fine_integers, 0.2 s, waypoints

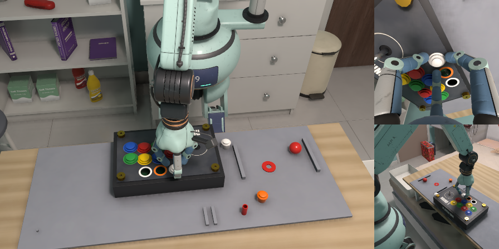R 464 -80 858, 1 -1 -100, 56 -83 1, 33, tips 0 -24 147, 21 12 146, -21 12 146. Base. Camera 1059 -87 1583, -71 4 -70, 5 100 1
46357,-8018,85825,29953,9215,117,3297,0,-2382,14650,2147,1246,14640,-2145,1248,14643,0,0,0

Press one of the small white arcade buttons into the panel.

46360,-8018,85826,29958,9356,109,3822,0,-2670,14644,2242,1297,14643,-2360,1383,14657,18,0,0
